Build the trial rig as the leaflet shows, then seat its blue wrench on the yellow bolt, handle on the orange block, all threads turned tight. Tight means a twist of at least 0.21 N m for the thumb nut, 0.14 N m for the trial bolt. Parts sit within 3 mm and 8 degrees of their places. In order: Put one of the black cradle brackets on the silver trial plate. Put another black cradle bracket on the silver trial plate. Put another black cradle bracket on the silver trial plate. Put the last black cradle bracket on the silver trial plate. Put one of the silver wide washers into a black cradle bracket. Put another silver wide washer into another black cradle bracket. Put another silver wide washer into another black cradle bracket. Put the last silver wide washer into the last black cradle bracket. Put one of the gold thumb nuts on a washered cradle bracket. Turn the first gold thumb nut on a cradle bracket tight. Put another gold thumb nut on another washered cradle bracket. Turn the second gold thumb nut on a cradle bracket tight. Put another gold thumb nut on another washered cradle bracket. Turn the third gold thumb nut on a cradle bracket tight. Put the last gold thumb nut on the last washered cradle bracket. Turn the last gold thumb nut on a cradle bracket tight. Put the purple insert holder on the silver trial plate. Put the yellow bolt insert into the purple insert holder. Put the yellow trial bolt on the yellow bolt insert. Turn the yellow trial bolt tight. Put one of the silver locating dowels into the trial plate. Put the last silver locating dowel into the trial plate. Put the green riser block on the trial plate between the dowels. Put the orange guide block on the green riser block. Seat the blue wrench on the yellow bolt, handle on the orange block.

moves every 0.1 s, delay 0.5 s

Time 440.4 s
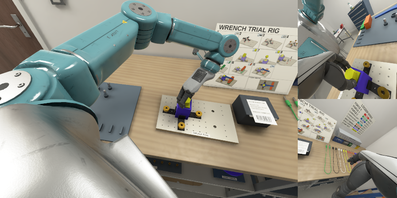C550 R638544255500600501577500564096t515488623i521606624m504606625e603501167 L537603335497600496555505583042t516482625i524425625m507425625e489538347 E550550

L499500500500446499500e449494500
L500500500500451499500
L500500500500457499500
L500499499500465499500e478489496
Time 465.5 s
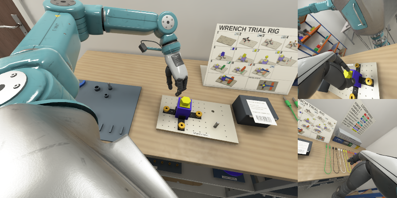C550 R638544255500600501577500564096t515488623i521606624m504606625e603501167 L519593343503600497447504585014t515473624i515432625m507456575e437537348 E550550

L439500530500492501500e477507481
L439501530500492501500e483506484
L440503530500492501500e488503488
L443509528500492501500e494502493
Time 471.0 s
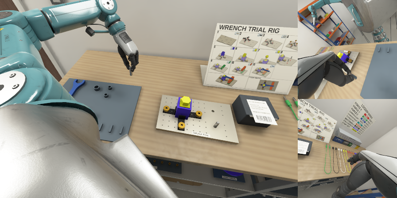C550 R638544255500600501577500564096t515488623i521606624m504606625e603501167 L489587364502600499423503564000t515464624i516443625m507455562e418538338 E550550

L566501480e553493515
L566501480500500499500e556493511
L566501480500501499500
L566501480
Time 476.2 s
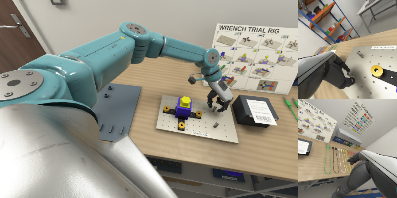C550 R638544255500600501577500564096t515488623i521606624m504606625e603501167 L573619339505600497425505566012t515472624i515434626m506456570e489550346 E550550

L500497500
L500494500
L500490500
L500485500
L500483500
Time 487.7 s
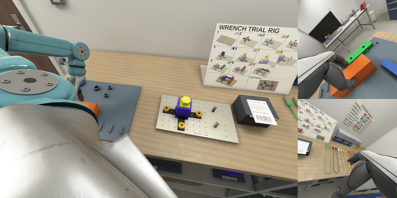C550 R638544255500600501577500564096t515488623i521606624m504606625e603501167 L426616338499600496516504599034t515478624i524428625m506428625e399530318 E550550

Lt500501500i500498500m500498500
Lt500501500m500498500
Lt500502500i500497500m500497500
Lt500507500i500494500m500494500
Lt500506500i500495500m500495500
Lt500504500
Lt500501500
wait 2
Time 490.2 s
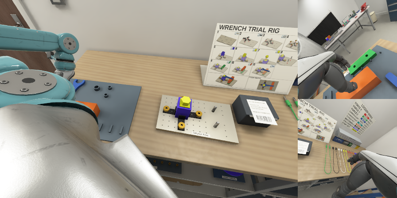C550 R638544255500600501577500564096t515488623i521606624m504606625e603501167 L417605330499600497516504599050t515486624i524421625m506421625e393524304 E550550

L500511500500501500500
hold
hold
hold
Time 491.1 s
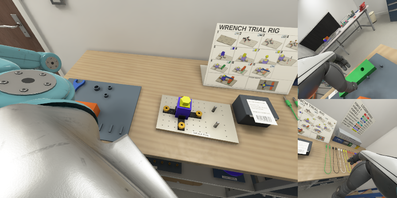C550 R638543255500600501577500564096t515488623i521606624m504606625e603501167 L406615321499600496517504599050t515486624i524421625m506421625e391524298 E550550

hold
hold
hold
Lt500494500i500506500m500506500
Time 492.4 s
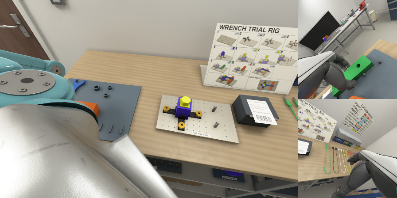C550 R638543255500600501577500564096t515488623i521606624m504606625e603501167 L406623320499600496516504599035t515477624i524427625m506427625e391526302 E550550

L500488500
L500474500e496491484
L500459499e496486478
L503448500e498481477
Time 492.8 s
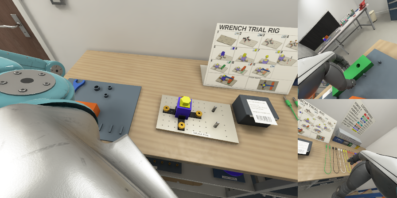C550 R638543255500600501577500564096t515488623i521606624m504606625e603501167 L406623320499600496516504599034t515477624i523428625m506428625e391527302 E550550

L512444501500499500500e501479482
L526448501499498500500e502485491
L544465502499497500500
L559484503500496500500
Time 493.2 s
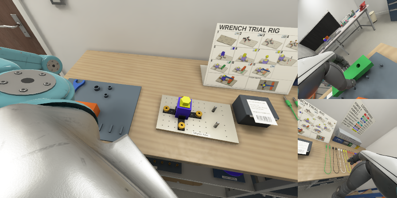C550 R638544255500600501577500564096t515488623i521606624m504606625e603501167 L406613320499600496516504599034t515477624i523428625m506428625e390523296 E550550

L566496504500495500500
L568500504499494499500
L568501503499492499500
L568500503500491499500
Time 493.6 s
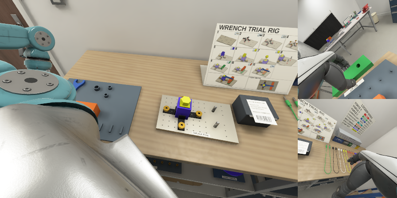C550 R638544255500600501577500564096t515488623i521606624m504606625e603501168 L417592321499600496514504599034t515477624i523428625m506428625e391517293 E550550

L568500503500490499500
L569501503500489499500
L569501503500487499500
L569500503499485499500
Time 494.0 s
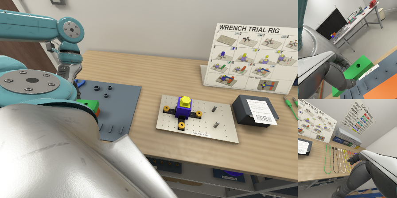C550 R638544255500600501577500564096t515488623i521606624m504606625e603501167 L444591322499600496505504600034t515477624i523428625m506428625e396522311 E550550

L568500503499483498500
L568500503500481498500
L569500503500479499500
L569500503500478499500e544517522
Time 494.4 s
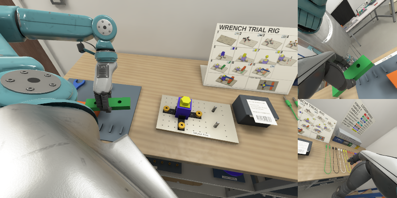C550 R638544255500600501577500564096t515488623i521606624m504606625e603501167 L473591323499600497490503599034t515477624i523428625m506428625e409532330 E550550

L569500503500476499500
L568500503501474499500
L568500503500473499500
L569500503500472499500
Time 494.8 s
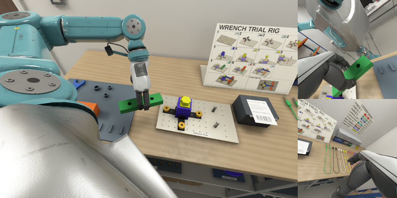C550 R638544255500600501577500564096t515488623i521606624m504606625e603501167 L501591325500600496464504593034t515477624i523428625m506428625e426543343 E550550

L569500503500470499500
L569501502501469499500
L567507502501470498500e549503500
L562515502501471498500e546504497
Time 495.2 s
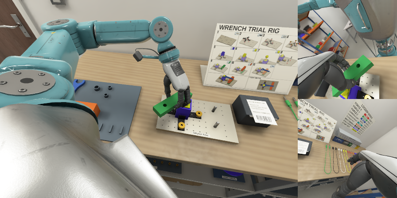C550 R638544255500600501577500564096t515488623i521606624m504606625e603501167 L530591326501600497434503575034t515477624i523428625m506428625e445548349 E550550

L545529502500479498500t502469489i499515496m500514495
L526540501500488499500
L511538500500494499500
L504527499
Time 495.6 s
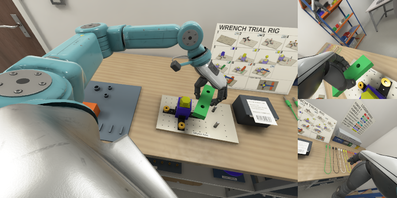C550 R638544255500600501577500564096t515488623i521606624m504606625e603501167 L558592328502600498409503540034t515477624i523428625m506428625e465551351 E550550

L501514499
hold
hold
L500501500
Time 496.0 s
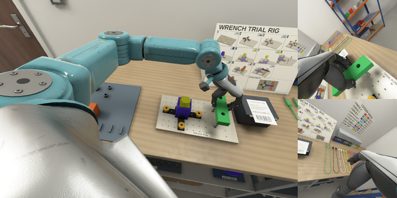C550 R638544255500600501577500564096t515488623i521606624m504606625e603501167 L571606328503600499402503520034t514477624i524428625m506428625e475557348 E550550

hold
hold
hold
L500502500
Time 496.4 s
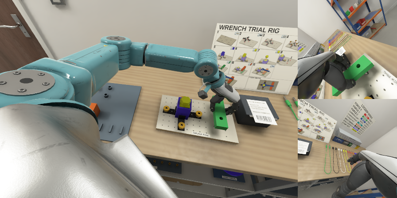C550 R638544255500600501577500564096t515488623i521606624m504606625e603501167 L571609328504600499402504520034t514477624i524428625m506428625e475559348 E550550

L500505500501499501500
L500507500
L500506500
L500505500
L500504500
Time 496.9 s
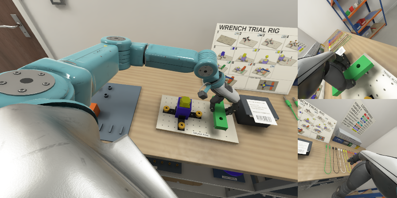C550 R638544255500600501577500564096t515488623i521606624m504606625e603501167 L571610328504600499402504520034t514477624i524428625m506428625e475559348 E550550

L500503500
hold
hold
hold
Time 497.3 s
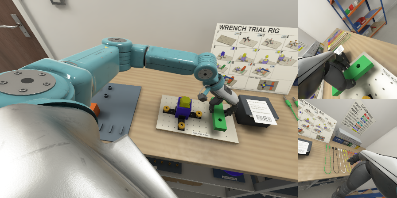C550 R638544255500600501577500564096t515488623i521606624m504606625e603501167 L571613328503600500402503519034t514477624i524428625m506428625e476560348 E550550

L500505500
L500511500
L500514500
L500513500
L500510500
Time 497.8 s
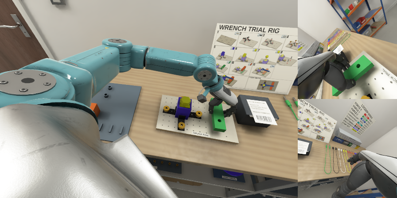C550 R638544255500600501577500564096t515488623i521606624m504606625e603501167 L571614328503600500402503519034t514477624i524428625m506428625e476560348 E550550

L500508500
hold
hold
Lt504469489
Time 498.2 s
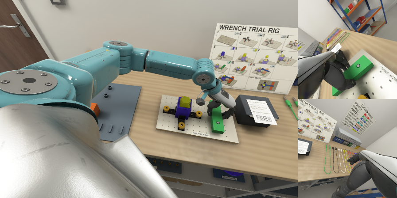C550 R638544255500600501577500564096t515488623i521606624m504606625e603501167 L571619328503600500402503519034t514477624i524428625m506428625e476563347 E550550

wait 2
L500501500t502484496i499508499m499508498
Lt499500500i500501500m500501500
Lt500501500i500499500m500499500
Lt500501500i500498500m500498500
Lt500501500i500498500m500498500
Lt500502500i500497500m500497500
Lt501508500i500493500m500494500
Lt501507500i500494500
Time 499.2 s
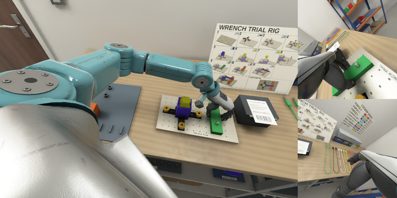C550 R638544255500600501577500564096t515488623i521606624m504606625e603501167 L571621328503600500402503519036t514479624i524427625m506427625e476564346 E550550

Lt501504500i500498500m500498500
hold
hold
L500499500
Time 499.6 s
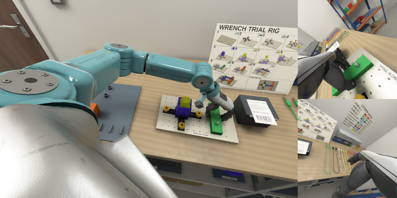C550 R638544255500600501577500564096t515488623i521606624m504606625e603501167 L571621328503600500402503519041t514481624i524424625m506424625e476564346 E550550

hold
L500498500
hold
hold
hold
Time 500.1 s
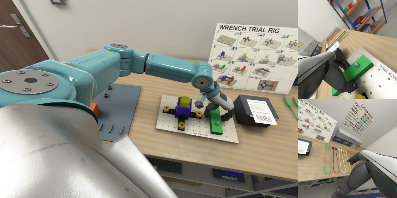C550 R638544255500600501577500564096t515488623i521606624m504606625e603501167 L571621328503600500402503519050t515486624i524421625m506421625e476564346 E550550

L500488500t500501500i500499500m500499500
L500473500e500485505
L500457500
L496448500500501500500
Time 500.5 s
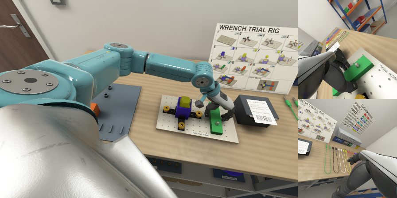C550 R638544255500600501577500564096t515488623i521606624m504606625e603501167 L571620328503600500402503519050t515486624i524421625m506421625e476564346 E550550

L480449501499506501500
L461459502499512501500
L445476504500517500500
L436492505500520500500
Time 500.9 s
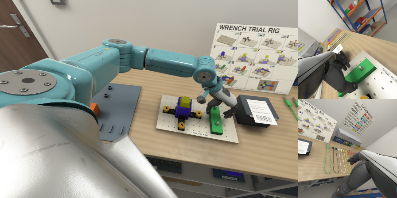C550 R638544255500600501577500564096t515488623i521606624m504606625e603501167 L571610328503600500402503519051t515487624i524420625m506420625e476558348 E550550

L433500505499521501500
L433501504499521501500
L432501504500521500500
L432501504500521500500
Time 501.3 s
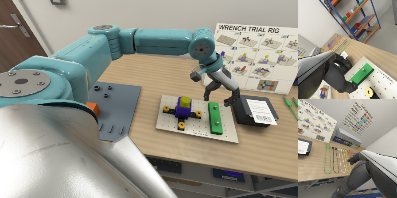C550 R638544255500600501577500564096t515488623i521606624m504606625e603501167 L557593329503600500406503533052t515487624i524420625m506420625e463551351 E550550

L432501505499521501500
L433501505499522501500
L433501505499522501500
L432501504499521501500
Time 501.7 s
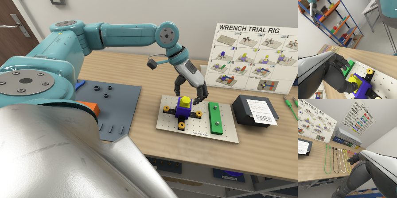C550 R638544255500600501577500564096t515488623i521606624m504606625e603501167 L528592331503600499420503560052t515487624i524420625m506420625e438547348 E550550

L432501504500521501500
L432501505500521501500e473484475
L432501505500521501500e474487473
L432501505499521501500
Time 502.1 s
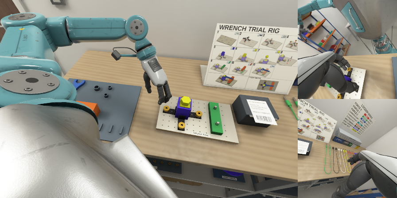C550 R638544255500600501577500564096t515488623i521606624m504606625e603501167 L500592333503600498442504581052t515487624i524420625m506420625e419539339 E550550

L432501505499521502500
L432500505500521502500
L432501505500521501500
L434505504500520501500
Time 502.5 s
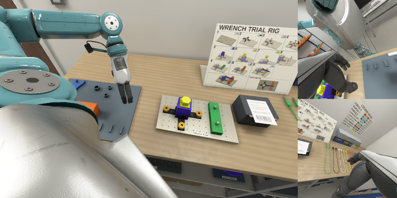C550 R638544255500600501577500564096t515488623i521606624m504606625e603501167 L471593335503600497469503595052t515487624i524420625m506420625e406532327 E550550

L446518503500516501500
L462531503500512501500
L480532503500507501500
L493525501
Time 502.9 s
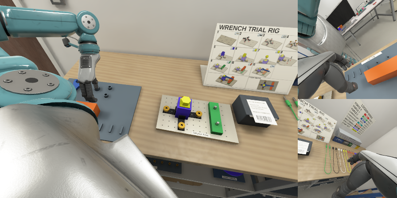C550 R638544255500600501577500564096t515488623i521606624m504606625e603501167 L443592337502600496499504600052t515487624i524420625m506420625e399525316 E550550

L498513500
hold
hold
hold
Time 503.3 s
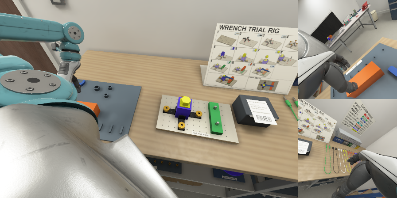C550 R638544255500600501577500564096t515488623i521606624m504606625e603501167 L426603338501600496517504598052t515487624i524420625m506420625e398524314 E550550

L501507500500500501500
L501513500500499501500
L500516500500499501500
L500516500
L500515500
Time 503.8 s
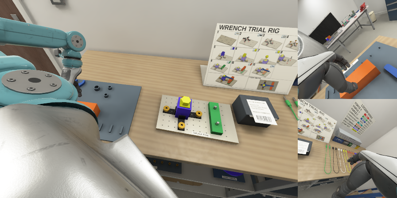C550 R638544255500600501577500564096t515488623i521606624m504606625e603501167 L426606338500600496517504598052t515487624i524420625m506420625e398525315 E550550

L500512500
L500507500
hold
hold
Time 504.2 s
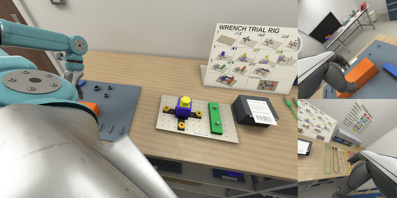C550 R638544255500600501577500564096t515488623i521606624m504606625e603501167 L426611338499600496516504599052t515487624i524420625m506420625e400526318 E550550

Lt500497500i500503500m500503500
Lt500491500i500508500m500508500
Lt500495500i500505500m500505500
Lt500491499i500503500m500503499
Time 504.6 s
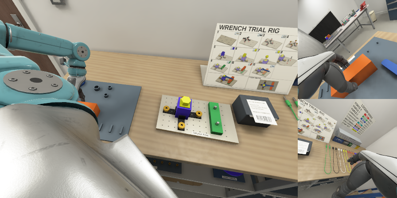C550 R638544255500600501577500564096t515488623i521606624m504606625e603501167 L426616338499600496516504599052t515487624i524420625m506420625e400527319 E550550

Lt500499500i500501500m500501500
Lt500502500i500505500m500504500
hold
Li500499500m500504500
Lt501488498i499504499m500503499
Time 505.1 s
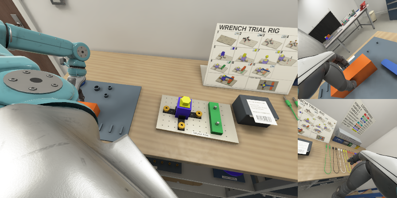C550 R638544255500600501577500564096t515488623i521606624m504606625e603501167 L426615338499600496516504599040t515480624i524426625m506426625e400527319 E550550

Lt502475495i499510498m500508497
Lt503467490i498515496m499514495
Li498515496m499514495
Lt503469490i498517495m499516494
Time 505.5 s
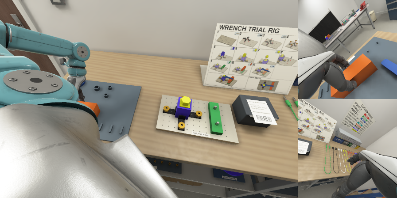C550 R638544255500600501577500564096t515488623i521606624m504606625e603501167 L426615338499600496516504599039t515482624i524429625m506429625e400527319 E550550

hold
Lt502470490
L500498500t502472491i499515496m500514495
L500488500t502473492i499514497
L500476500t502474493m500513496e494497490
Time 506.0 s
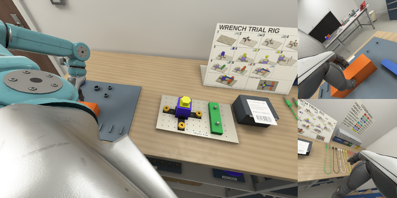C550 R638544255500600501577500564096t515488623i521606624m504606625e603501167 L426615338499600496516504599034t515478624i523429625m506429625e400527319 E550550

L500461499t502475493i498513497
L502449499t501476493m499512496
L510443499t501477494i499512497m499511496
L521446499500498500500t501479495i499511498e504480497
L540464498499496500500e512483513
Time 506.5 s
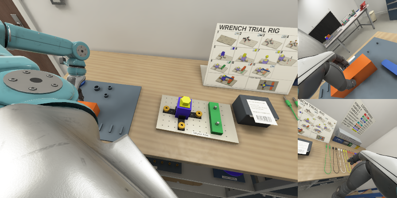C550 R638544255500600501577500564096t515488623i521606624m504606625e603501167 L426612338499600496516504599034t515478624i524429625m507429625e399526317 E550550

L557484496499495500500m500510497
L565496496499494500500
L566499496499493500500
L566500496500492499500
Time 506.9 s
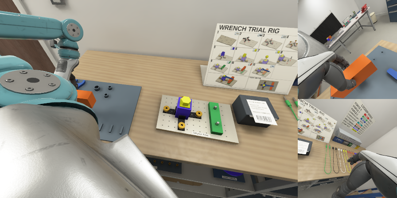C550 R638544255500600501577500564096t515488623i521606624m504606625e603501167 L429591338499600497516503599034t515478624i524429625m506429625e397520312 E550550

L566501495500490499500t502479495i499510497
L567501495500488499500
L567500496500486499500
L567500496500484499500t502478495
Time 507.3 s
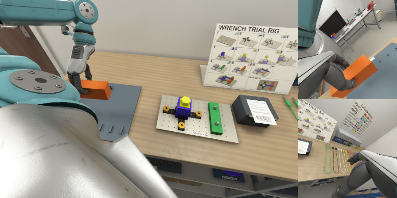C550 R638544255500600501577500564096t515488623i521606624m504606625e603501167 L452584336498600496508504600034t515479624i524429626m506429625e405525325 E550550

L567500495500482499500t502477494i499511498m499511497
L567500495500479499500t502476493m499511496
L567500495500477499500
L567500495500475499500t502477494e541514512
